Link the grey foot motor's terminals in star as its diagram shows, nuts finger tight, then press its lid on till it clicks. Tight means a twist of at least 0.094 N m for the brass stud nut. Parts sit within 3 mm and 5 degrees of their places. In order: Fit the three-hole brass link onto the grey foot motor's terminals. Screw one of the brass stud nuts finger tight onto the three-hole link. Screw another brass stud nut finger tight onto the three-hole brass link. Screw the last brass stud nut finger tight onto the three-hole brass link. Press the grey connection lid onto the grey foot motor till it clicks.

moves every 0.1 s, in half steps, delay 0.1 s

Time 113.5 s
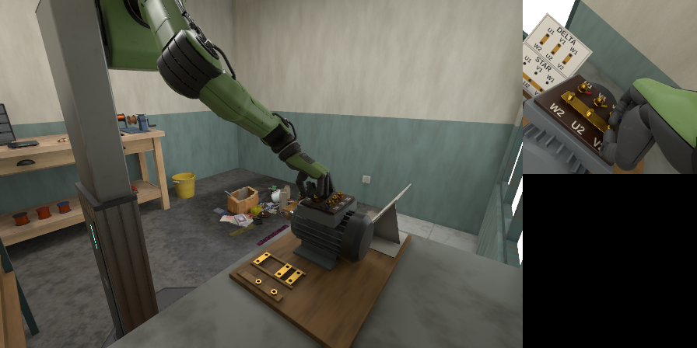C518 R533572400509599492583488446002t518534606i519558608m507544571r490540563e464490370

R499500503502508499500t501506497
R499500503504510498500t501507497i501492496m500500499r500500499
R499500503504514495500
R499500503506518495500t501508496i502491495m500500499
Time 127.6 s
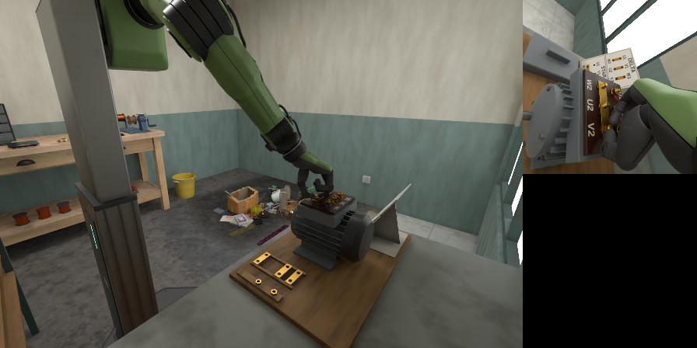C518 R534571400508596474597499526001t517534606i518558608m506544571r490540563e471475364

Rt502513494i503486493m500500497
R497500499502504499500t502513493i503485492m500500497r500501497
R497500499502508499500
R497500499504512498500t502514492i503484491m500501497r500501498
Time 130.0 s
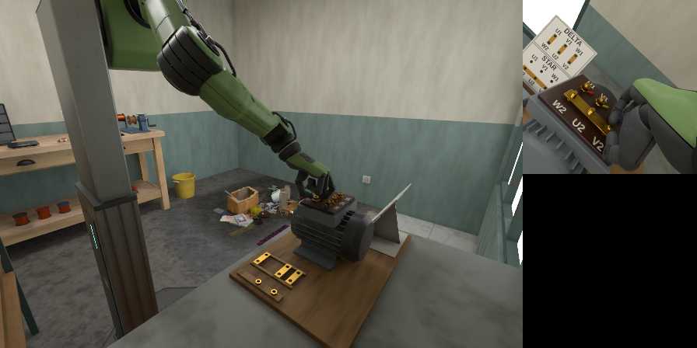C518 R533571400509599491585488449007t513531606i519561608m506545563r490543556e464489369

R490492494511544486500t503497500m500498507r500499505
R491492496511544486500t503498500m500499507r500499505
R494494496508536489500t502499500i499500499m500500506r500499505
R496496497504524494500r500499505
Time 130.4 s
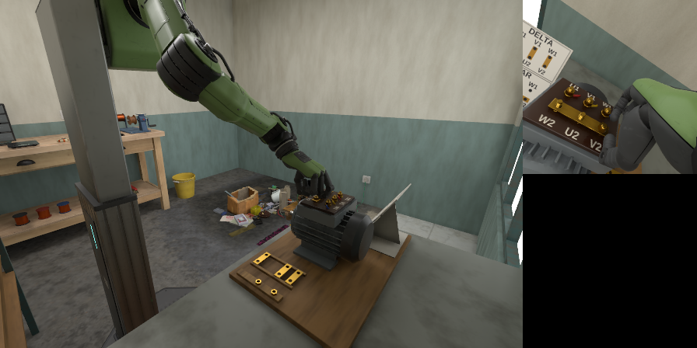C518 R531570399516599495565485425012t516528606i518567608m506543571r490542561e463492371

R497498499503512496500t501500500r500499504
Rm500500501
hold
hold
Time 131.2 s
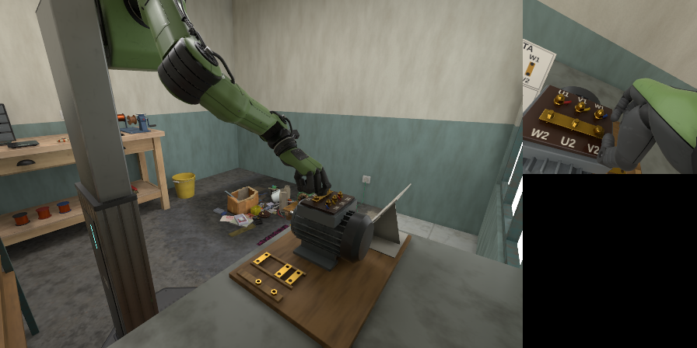C518 R530567398519598493558483420012t517528606i517566608m506543574r490540566e463491370

R439512450495508503500
R427530441496510506500
R422546439500514509500
R425556441501516511500
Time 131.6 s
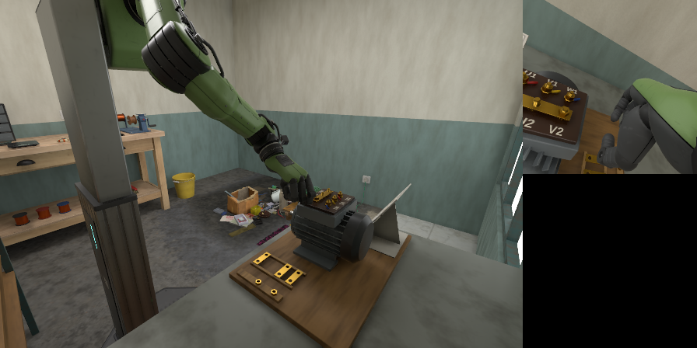C518 R516572386514598489553483417012t517528606i517566608m506543574r490540566e458487365

R429564444501516511500
R433568447500516513500
R436574449500518513500
R441578454502518513500
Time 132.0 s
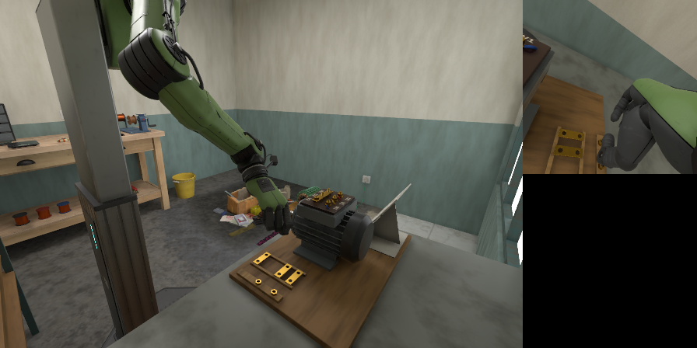C518 R503584376506599489545487412012t517528606i517566608m506543574r490540566e450490364

R447586457502518513500
R455588465501518511500
R469578478502516508500
R483558488503510505500
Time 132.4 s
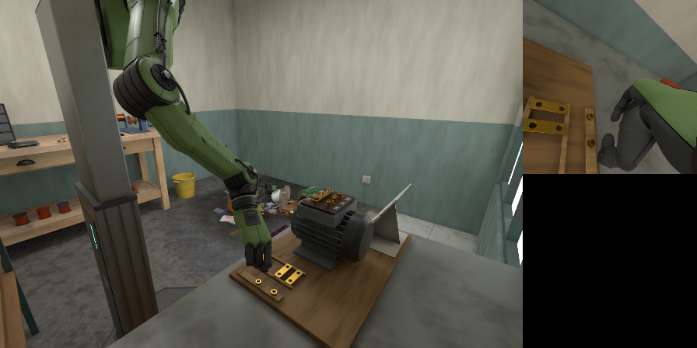C518 R492604367496599490533492406012t517528606i517566608m506543574r490540566e442502373

R494532496
R497512499501502502500
hold
hold
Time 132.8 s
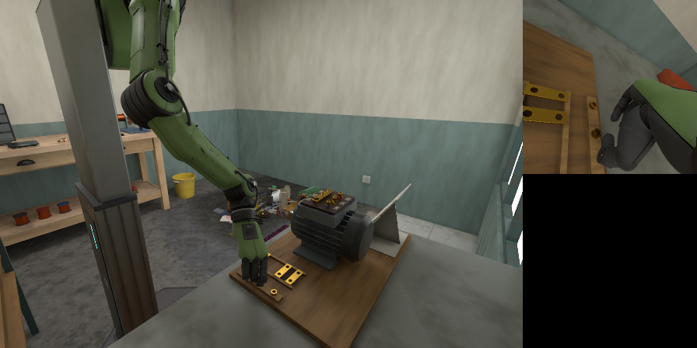C518 R491608367494599491531494405012t517528606i517566608m506543574r490540566e442505376

hold
hold
R502498499
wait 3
R505510506503498501500
R511520512504498500500
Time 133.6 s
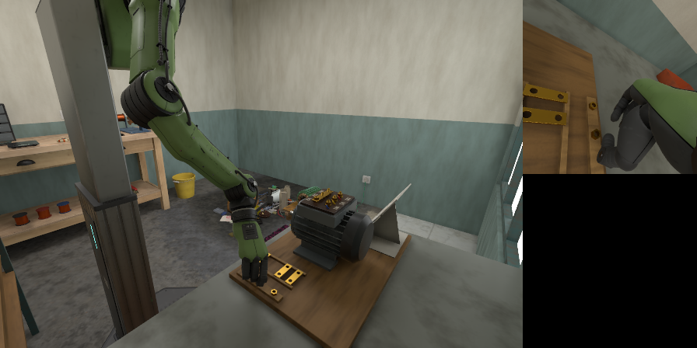C518 R491608367494599491531494405012t517528606i517566608m506543574r490540566e442505376

R508526512505498502500
R503524505504500500500
R501520502504500500500
R500514500
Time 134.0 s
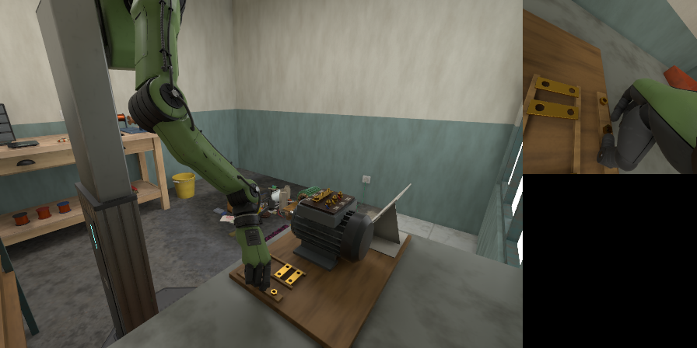C518 R493613369493600495532497405012t517528606i517566608m506543574r490540566e443508379

hold
hold
Rt500504501i500497501
Ri500496501
Rt500504500i500496500
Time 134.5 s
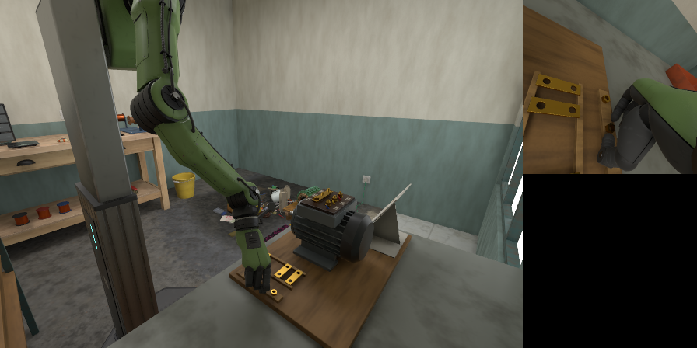C518 R493614369493600496532498405009t517530606i518565608m506543574r490540566e443509380

Ri500495500
Rt500502500i500495500
Rt500502500i500495500
Rt500503500i500496500
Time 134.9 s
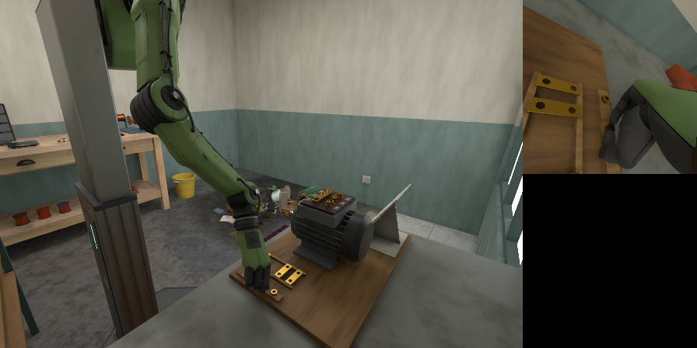C518 R493614369493600496532498405003t517533606i518559608m507543574r490540566e443509380

Rt500500499i500499499
Rt501502498i501497498m500500498r500500498
Rt501504497i501495497m500500497r500500497
Ri501496498m500500497r500500497
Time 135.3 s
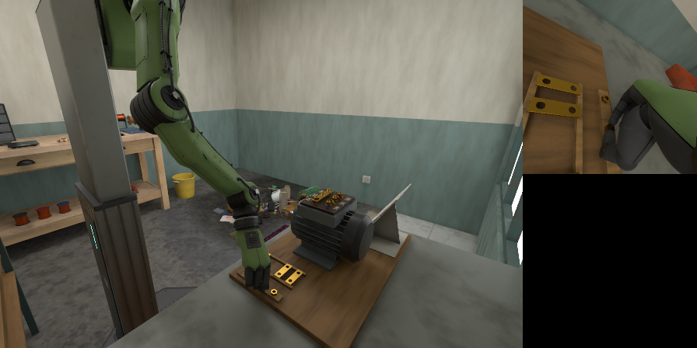C518 R493614369493600496532498405002t517534606i519558607m507543573r490540565e443509381

R501496502t501505498i501494498m500500497r500500497
R500490500498500501500t500505498m500500497r500500497
R500484500497500499500m500500497r500500497
R498480501497500499500m500500497r500500497
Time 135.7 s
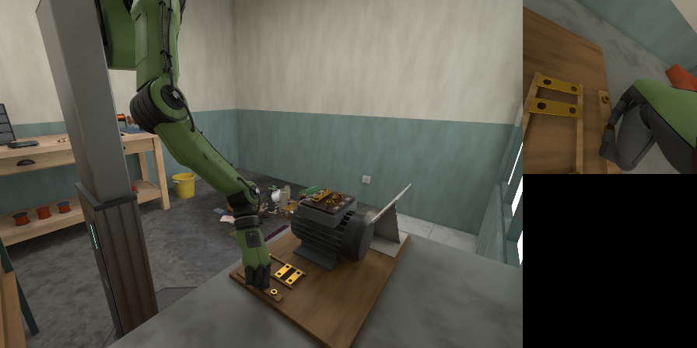C518 R493613369493600495532497405002t518534606i519558608m507543568r490540561e443508379

R498476501496500500500
R498476501496500500500t501506497m500500497r500501497
R500484500497500499500
hold
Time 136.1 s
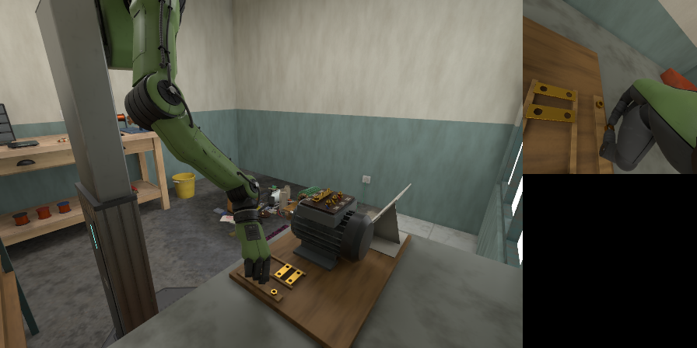C518 R493609369494600493532495405001t518534606i519558608m507543566r490541558e443506377

Rm500501498r500501499
hold
hold
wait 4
R502472504499494498500
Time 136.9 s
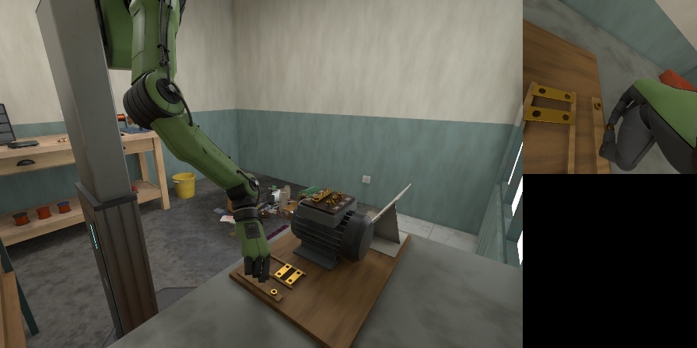C518 R493608369494600492532494405002t518534606i519558608m507544563r490542556e443506377

R505444506498484496500
R514418511496474497500
R522410518497466499500
R531412525500460500500
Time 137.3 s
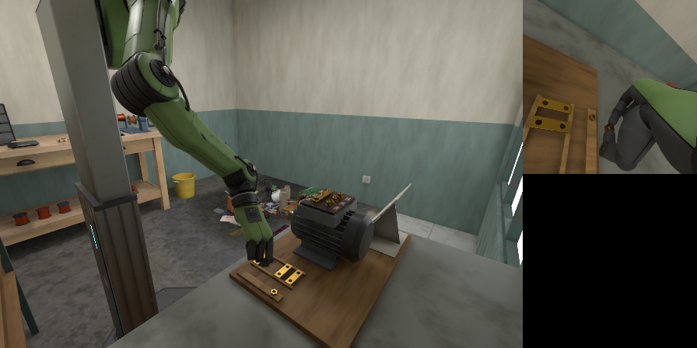C518 R496593371497599490547492412002t518534606i519558608m507544563r490542556e444494366

R535424529500460500500
R541436533500460500500
R545444535501460502500
R546450537499460503500
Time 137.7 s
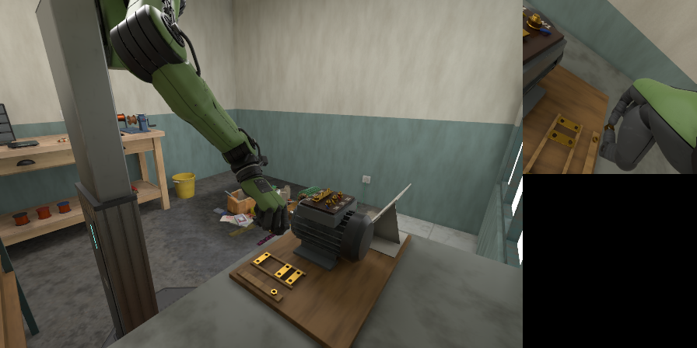C518 R502581376500599489567492426002t518534606i519558608m507544563r490542556e451483360

R549454540499460503500
R553458543499460503500
R553462543498460501500
R554466544496460502500
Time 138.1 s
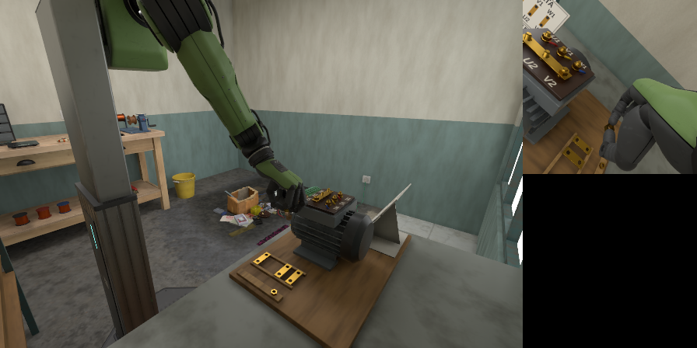C518 R514571386502599489587493452002t518534606i519558608m507544563r490542556e467470360

R557472545496460502500
R558476547496460502500
R557480545496460502500t500505498i501494496m500501500r500501500
R556486543496460502500
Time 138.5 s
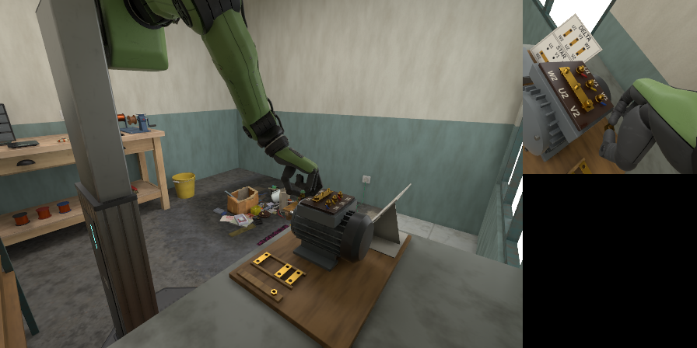C518 R524566394504599487597493475002t518534606i519558608m507544563r490542556e474465362

R553494543498460501500
R553500543500460500500
R549504540504462498500
R541506533505468497500
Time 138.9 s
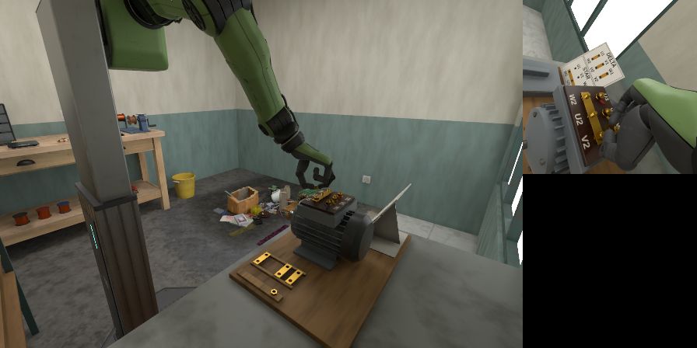C518 R535565402506599487600494503002t518534606i519558607m507545563r490543556e478465364

R531508525505476497500
R517506516
R506502508502496499500
hold
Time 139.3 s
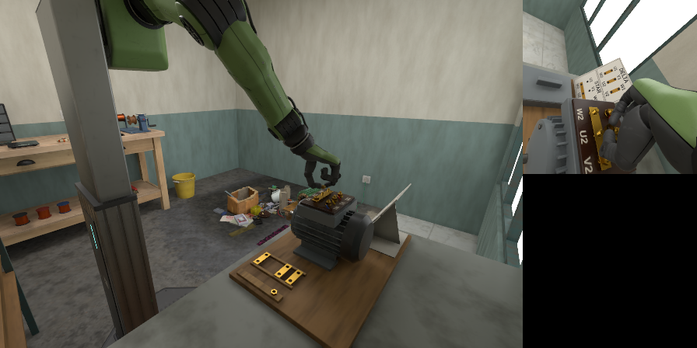C518 R540566407509599491598492517002t518534606i519558607m507545563r490543556e476470365

hold
R500508500
R500514500
R500514500502502499500t500504498i501495497
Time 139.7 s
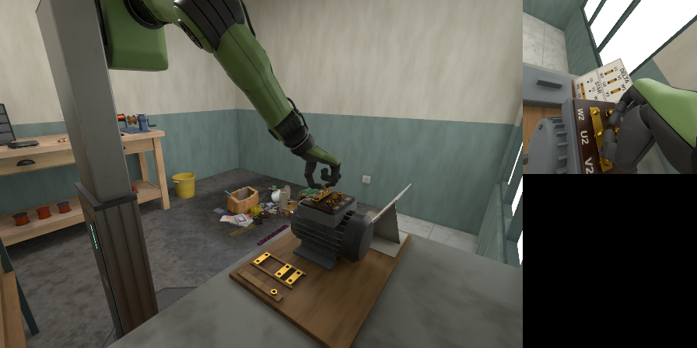C518 R540568407510599491598492517002t518534606i519558607m507545563r490543556e474473365

R500510500
R500510500499500498500
R499508503
R499506503
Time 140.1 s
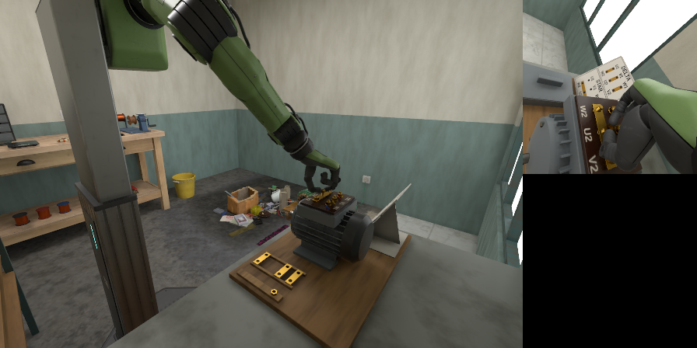C518 R540570407510599491598492517003t518534606i519558607m507545563r490543556e472477365

R500504500
R500502500502502499500
R500500500502506499500
R500500500504512498500
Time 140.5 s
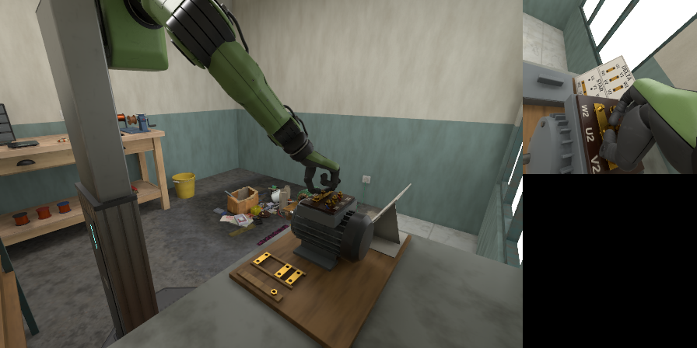C518 R540570407510599491598491516002t517534606i518558607m507545563r490543556e471477366

R500500500505522497500
R497500499507536496500
R497500499509552495500
R497500499511566495500
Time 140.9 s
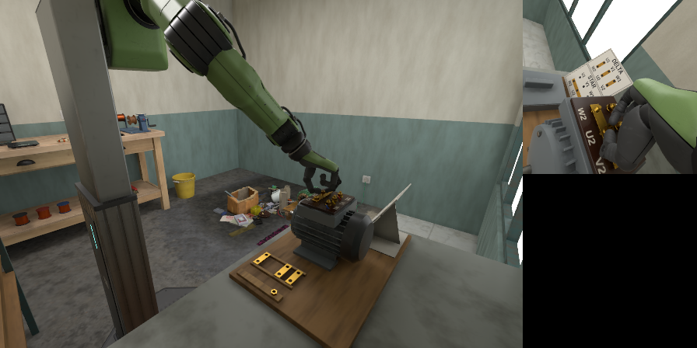C518 R540570407510599493599490497002t517534606i518558607m507545563r490543556e470480366

R497500499512578492500
R497500499510584493500
R496500502508588494500
R496500502508588494500
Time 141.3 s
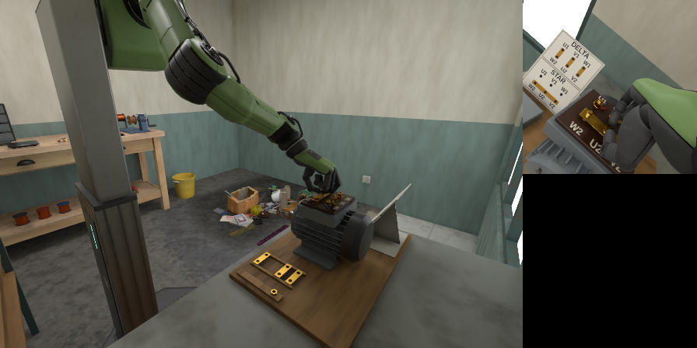C518 R539571407512599495577488438002t517534606i519558607m507545563r490543556e466496376

R498500501507588492500
R498500501508588489500
R496500502508586485500
R496500502506582481500
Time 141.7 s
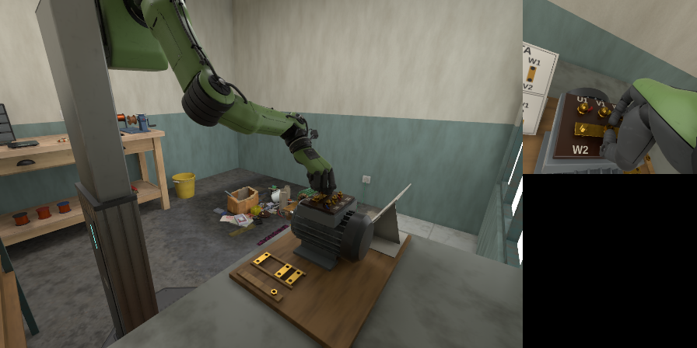C518 R539571407515599493533488406002t517534606i519558607m507545563r490543556e468505387

R496502502503578479500
R498502501501566479500
R498502501500554482500
R498502501499538485500
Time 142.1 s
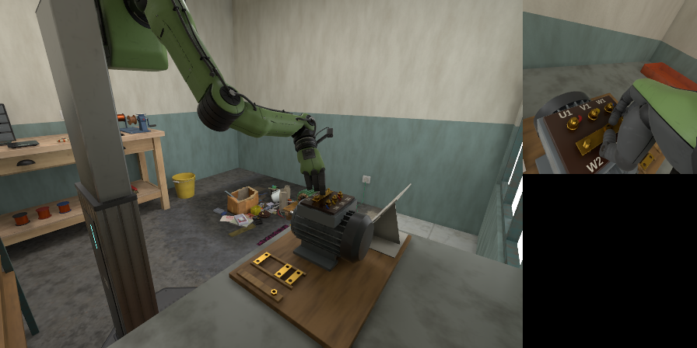C518 R539571407523596486482490402002t517534606i519558607m507545563r490543556e472510399

R500502500499526489500
hold
R500500500499504498500
hold
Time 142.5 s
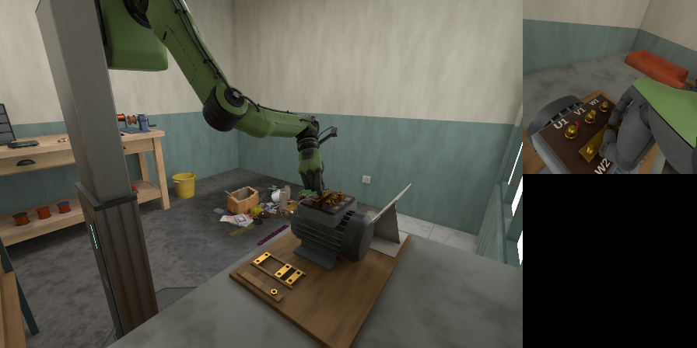C518 R539571407526595481465491407002t517534606i519558607m507545563r490543556e474511404

hold
R502502499t500502499i500496498
R504504500501496502500t500501500i500499500
R504504500501480506500t500499500i500501500
R504502498503460514500t500497500i500502500
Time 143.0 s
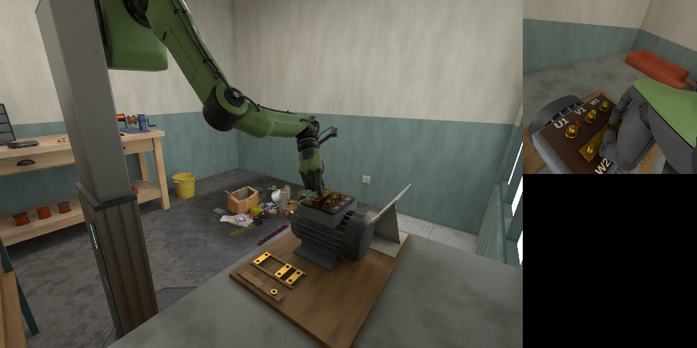C518 R539571408526595483470491405003t517534606i518559607m507545563r490543556e474510403

R504500495500432522500t500496501i500503500
R504498494497408529500t500497500
R500498496491394527500i500502500
R498498496489388523500i499502500m500499505r500498504
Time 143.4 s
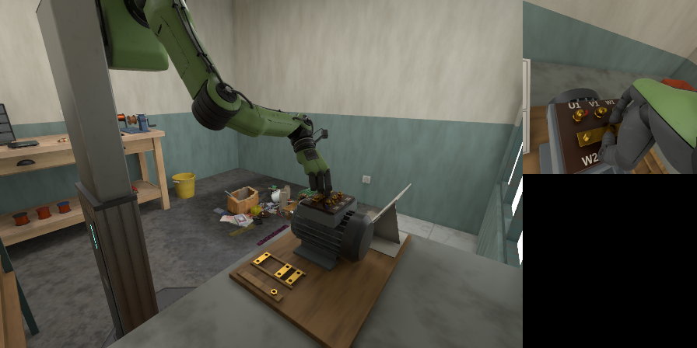C518 R539571407516598492520489403008t517530606i518562607m507545563r490543556e470508394

R501498497485384519500m500498507r500499505
R502500499484384517500t500504501i500496501m500499510r500498509
R503500501480390514500
R501500502481400512500t500504500i501495500
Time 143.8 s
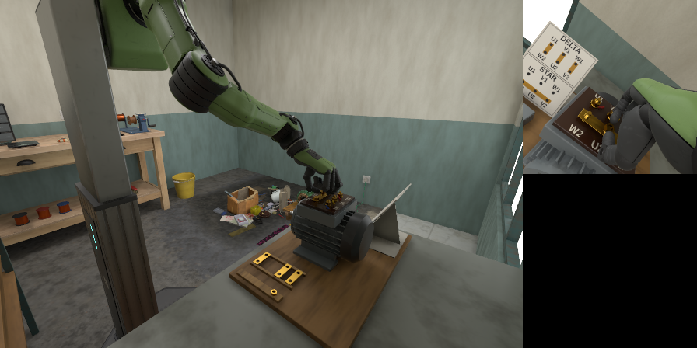C518 R539571406509599490590488458004t517533607i518560608m507543573r490540565e466493373

R503500501482414509500t500499500i501494500
R501502502483430506500t500499499i500498499
R502502504487450505500t501502498i501496497m500500499r500500498
R499500503490466503500t500505497i501494495m500500497r500500497
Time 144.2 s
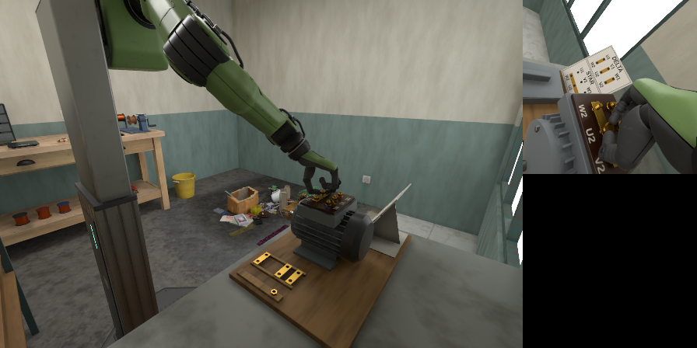C518 R540571406510598482599491509004t518533606i518559608m507544574r490540565e469483368

R498500501t500505498r500500497
R498498501500500500500t500503499i501495498m500500497r500500497
R498498501504514498500m500500497r500500497
R498498501508524498500m500500497r500500497
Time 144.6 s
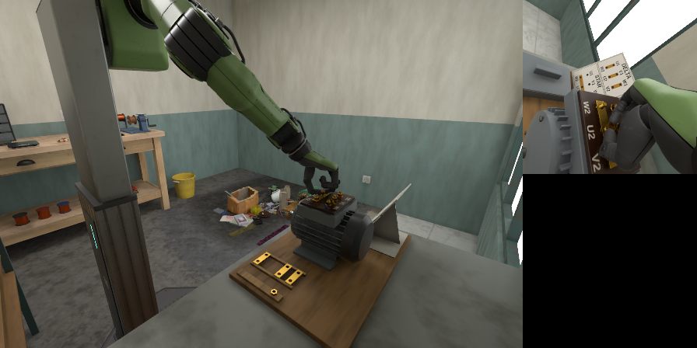C518 R540571406511598481599492514002t518535605i519559608m507544569r490541561e469483367

R498500501512538496500i501494497m500500497r500500497
R498500501515552495500m500500497r500501497
R498498501517568494500m500500497
R497498499518580491500m500500497r500501498
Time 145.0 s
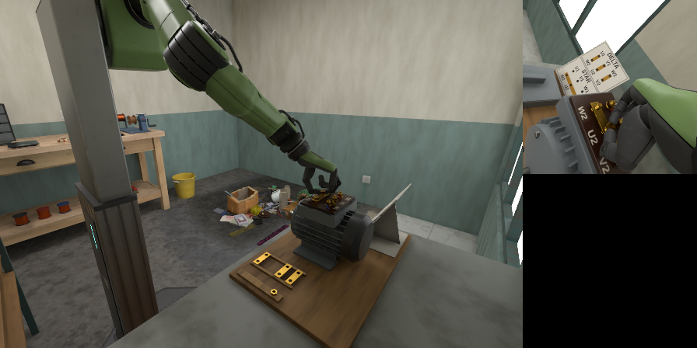C518 R540571407509599487599489487002t517535605i519558608m507544566r490541558e467487369

R498498501517588489500r500501499
R496498502515590490500m500501498r500501499
R496498502514590488500r500501499
R498498501513590486500
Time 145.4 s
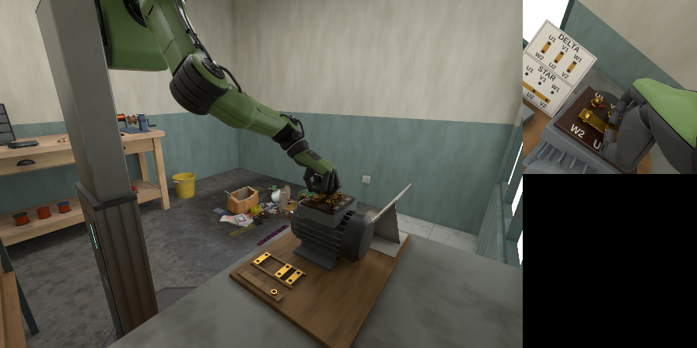C518 R539572407510599493568488427002t517534605i519558608m507545563r490543556e466501381

R498498501510590484500
R497498504509590482500
R499498503506584481500t501503498
R499500503503578479500
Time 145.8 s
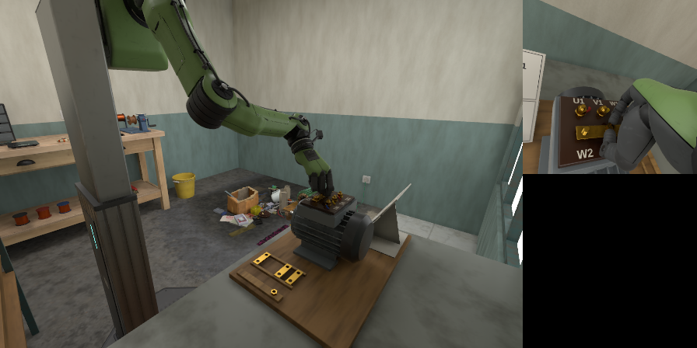C518 R539572407518598492511489401002t517534605i519558608m507545563r490543556e470508394

R499498503501568479500
R499498503500554482500t501502499i501496498
R501498502500538487500t500501500i500499500
R501498502500522491500t500499500i500501500
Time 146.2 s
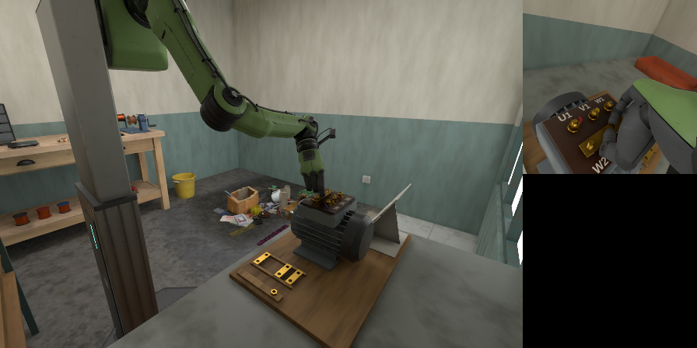C518 R539572407525595484471491405002t518534605i519559608m507545563r490543556e474510403

R500498500501494502500t500498500i500502500
R499498498500464513500t500496501i500503499
R500498496500432522500t500496500
R500498496496408527500t500498500
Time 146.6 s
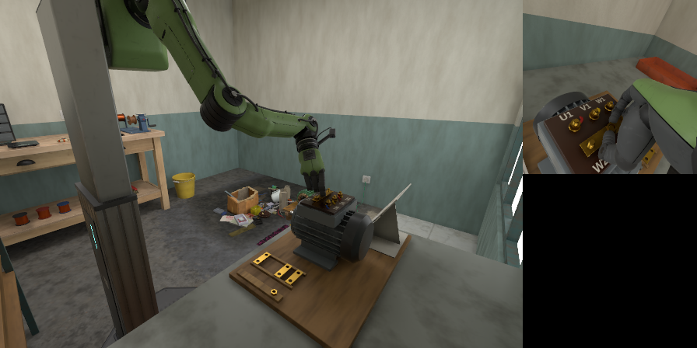C518 R540571407522597488492490401008t518530606i518562607m507545563r490543556e472509398

R500498496492394529500i499502500m500499505r500498504
R501498497488388524500m500499506r500497506
R502498499486384521500m500500506r500498507
R500500500484384517500t500504500i501496500m499500507r500499507
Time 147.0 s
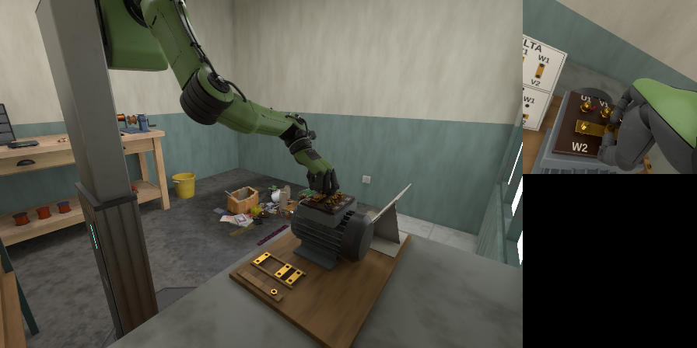C518 R539571407511599493557488419009t518530606i518564607m507544568r490540561e467504386

R500500500482390514500
R501502502481400512500t500504500i501495500
R503502501482414509500t500501500i500495500
R503502501483430506500t500498500i500499500
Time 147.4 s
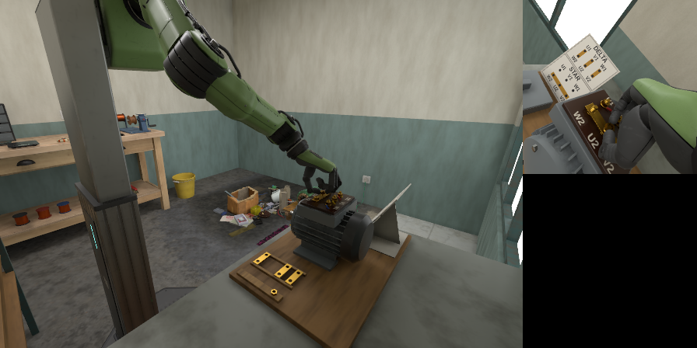C518 R540571406509599486599489489003t518533606i518560608m506544574r490540566e467487369

R501502502487450505500t500501499i500498498m500500499r500501499
R500502500490466503500t500504498i501496497m500500497r500500497
Ri501494497
R498500501500500500500t500505498i501493497m500500497r500500497
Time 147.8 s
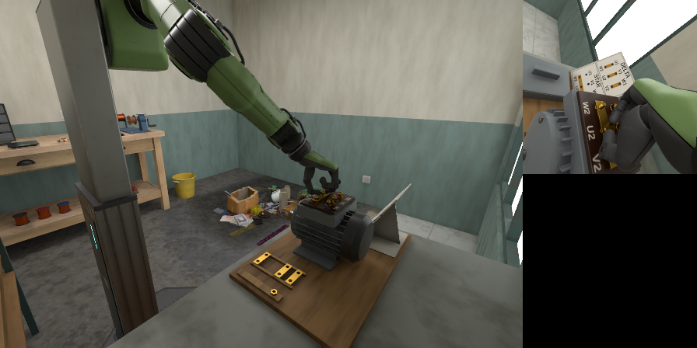C518 R540571406511598481598492517003t518534605i519559607m506544571r490540564e469482367

R499498503504512498500m500500497r500500497
R499498503506522499500m500500497r500500497
R498498501512538496500m500500497r500500497
R498500501515552495500m500500497r500501497
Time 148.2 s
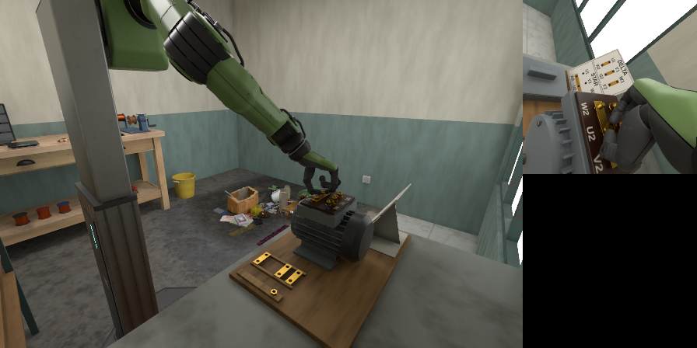C518 R540571406510598484600491502002t517534605i518559607m506544567r490540560e468485368

R498498501517566494500m500500497r500501497
R497498504516578492500
R499498503515584490500t502504499i501495498m500501498r500501498
R498498501515586490500
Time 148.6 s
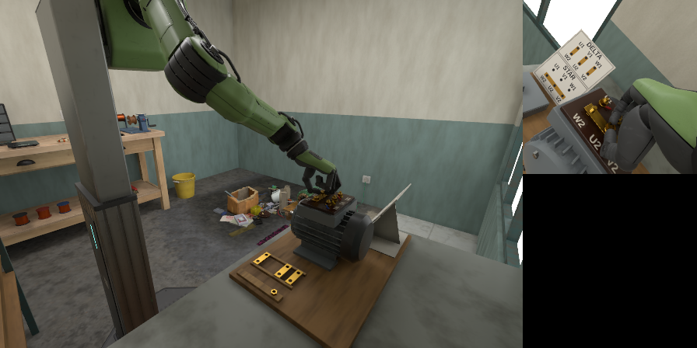C518 R539572407509599491587488452001t517535605i518558607m506544564r490541557e466495375

R498498501514588488500i501495498m500501498r500501499
R496498502512590487500t501505498i501494497r500502499
R498498501511588486500
R499498503509588482500
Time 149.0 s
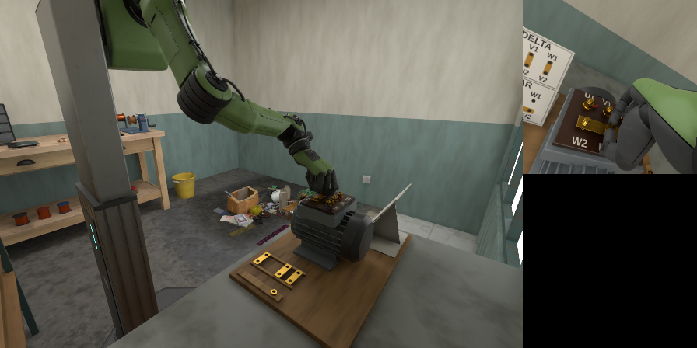C518 R539572407513599494542489410002t517535605i518558607m506545562r490543555e467505387

R499498503505584479500
R499498503503580480500
R499498503501568479500
R499498503500554482500
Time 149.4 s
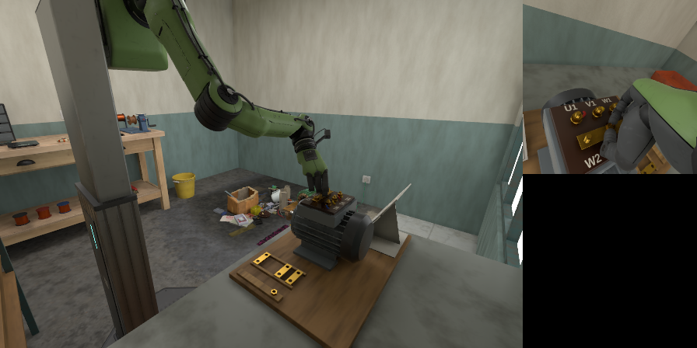C518 R539572407522597488488490401002t517535605i518558607m506545562r490544555e472510400

R499498503499538485500
R500498500499526489500t501503499i501495499
R500498500499516494500t500501500i500498500
Rt500499500i500501500
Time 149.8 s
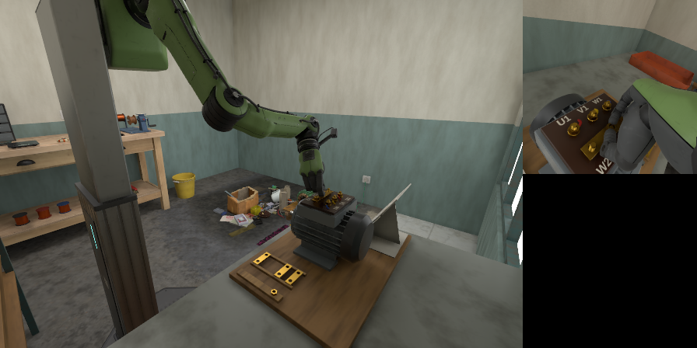C518 R539572407527595482467492406002t517534606i518558608m506545562r490544555e474511404

R501500502499504498500t500498499i500502499
Rt501496501i500503499
R500500500500500500500t500496500i499503499
Rt500498500
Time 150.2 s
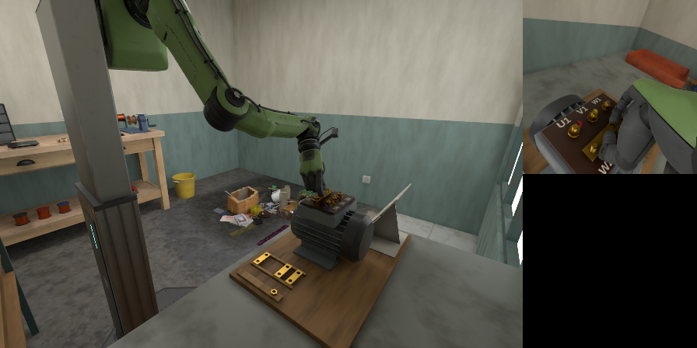C518 R540572407527595482466492406008t517531606i518562607m506545562r490544555e474511404

R498498501501496502500i500502500m500499504r500498504
R498498501501482506500t500500501m500498507r500499505
R499498498501460515500m500499508r500499505
R500498496498432523500m500500506r500499505
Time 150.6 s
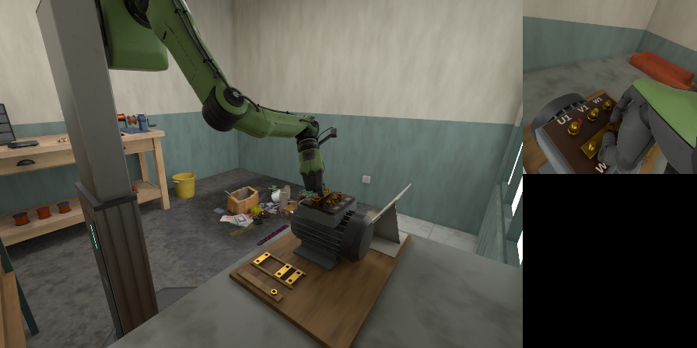C518 R539572408524596486479491403008t517530606i518564607m506543569r490542560e473510401

R500498496497408529500m500500505r500499505
R500498496491394527500m500500502r500499504
R501498497489388523500m500500502
R502498499485386519500r500499501
